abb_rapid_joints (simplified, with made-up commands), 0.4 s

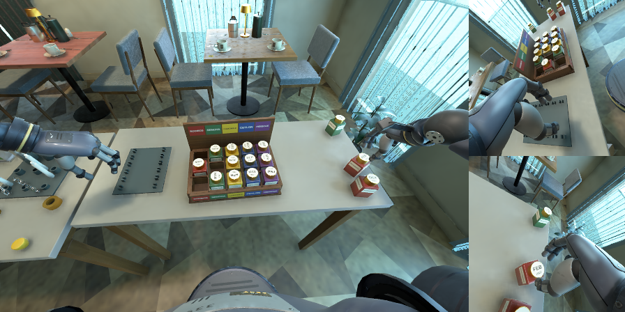R joints 116 95 -120 115 -119 59 -134, 463 -482 117, 0 0 -100, 95 -30 0, 42, tips 15 18 124, 24 75 126, 6 75 126, -10 40 66, -21 39 59. L joints 87 87 -82 116 117 -66 -44, 411 316 174, 0 0 -100, -36 93 0, 42, tips 15 -18 125, 24 -75 125, 7 -76 126, -10 -40 66, -21 -39 60. Torso joints 667. Base. Head -5 51. Camera 126 -6 552, 63 -5 -77, -9 -100 0
T_ROB_R: MoveAbsJ [115.6,95.4,-120.2,115.1,-119.4,58.7,-134.3], v10, fine, tool0;
T_ROB_R: g_MoveTo 42.2;
T_ROB_R: Set_thumb [15.0,18.2,124.4];
T_ROB_R: Set_index [24.0,75.4,125.8];
T_ROB_R: Set_middle [6.3,75.4,125.6];
T_ROB_R: Set_ring [-9.7,40.4,65.9];
T_ROB_R: Set_little [-21.0,38.6,59.4];
T_ROB_L: MoveAbsJ [86.8,86.8,-82.5,116.1,116.7,-65.9,-44.0], v10, fine, tool0;
T_ROB_L: g_MoveTo 42.5;
T_ROB_L: Set_thumb [15.2,-18.1,124.7];
T_ROB_L: Set_index [24.2,-75.1,125.4];
T_ROB_L: Set_middle [6.6,-76.1,125.9];
T_ROB_L: Set_ring [-9.7,-39.9,66.1];
T_ROB_L: Set_little [-20.9,-38.7,59.9];
Set_torso [666.5];
Set_base [0.0,0.0,0.0];
Set_head [-4.9,50.8];

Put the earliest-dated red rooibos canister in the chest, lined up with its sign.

T_ROB_R: MoveAbsJ [112.7,94.6,-122.2,114.5,-122.5,54.6,-131.4], v80, fine, tool0;
T_ROB_R: g_MoveTo 40.6;
T_ROB_R: Set_thumb [15.1,20.2,124.4];
T_ROB_R: Set_index [24.0,72.5,125.8];
T_ROB_R: Set_middle [6.3,72.9,125.6];
T_ROB_R: Set_ring [-9.7,40.6,65.6];
T_ROB_R: Set_little [-20.7,38.6,59.4];
T_ROB_L: Set_thumb [15.3,-18.4,124.7];
T_ROB_L: Set_index [24.2,-74.4,125.3];
T_ROB_L: Set_middle [6.6,-75.6,125.8];
T_ROB_L: Set_ring [-9.8,-39.9,65.6];
T_ROB_L: Set_little [-20.6,-38.6,59.9];
Set_head [-4.8,50.7];
